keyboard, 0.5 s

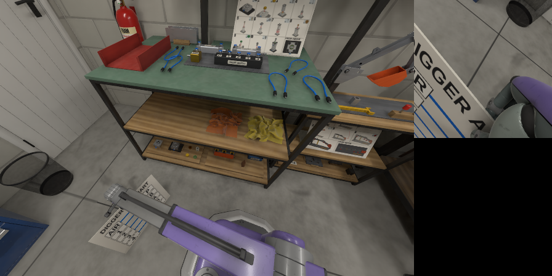R -472 891 219, 32 94 -11, -89 34 32, 0, tips 15 38 121, 20 51 120, 5 48 122, -12 46 118, -27 49 105. Base. Head 20 50. Camera 1149, 0 77 64, 100 0 0

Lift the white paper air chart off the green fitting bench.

> a24 f8 w12
